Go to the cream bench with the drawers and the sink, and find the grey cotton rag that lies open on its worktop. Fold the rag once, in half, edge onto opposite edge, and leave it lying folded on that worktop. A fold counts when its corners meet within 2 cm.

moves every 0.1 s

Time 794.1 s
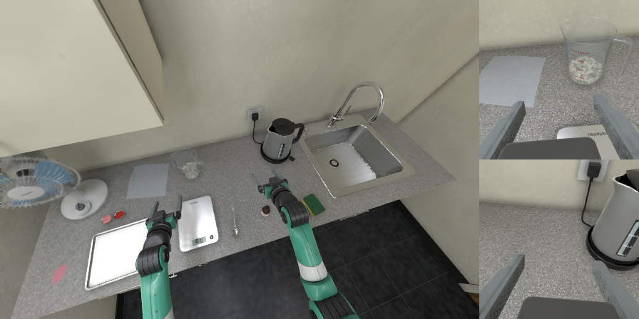C558 R521653330477554581596500527080e551631222 L425660303477554581596500527080e455631194

R500500500500500500490 L500500500500500500490
R495504497499500500500 L508504501499502500500
R487511491497500500473 L519510502497504499473
R477521483495501500500 L535518503494508499500
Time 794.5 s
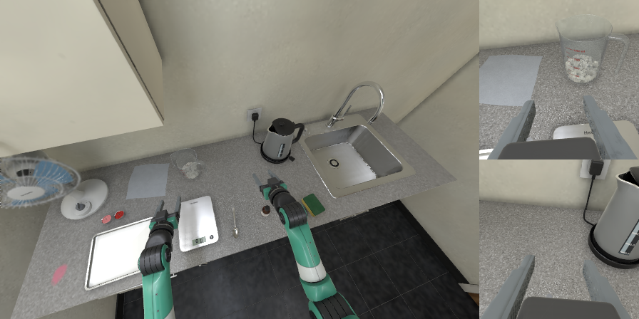C558 R519654328477555580596500527053e551631222 L428662303479555581597500525053e456631194

R469530475494501500481 L548525502491510498481
R466536469493502500500 L557529501490513498500
R466540463492502499495 L561531498489514498495
R470542459492501498500 L561531495489514498500
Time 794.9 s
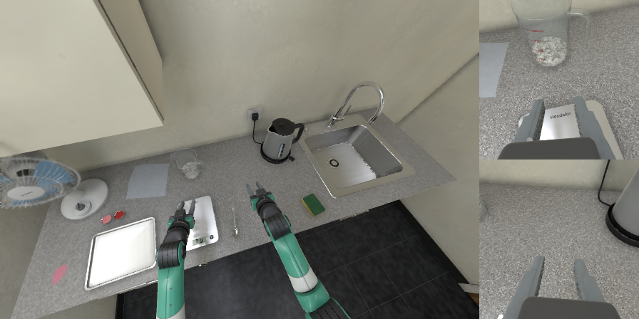C558 R509665319479561576597502525034e549632218 L445670303490564576599501512034e458631196

R473544456492501497500 L561531492489514499500
R479541457493501497500 L555528490490513499500
R485536461494501497500 L548523490491511499500
R491526471 L534516492493508499500
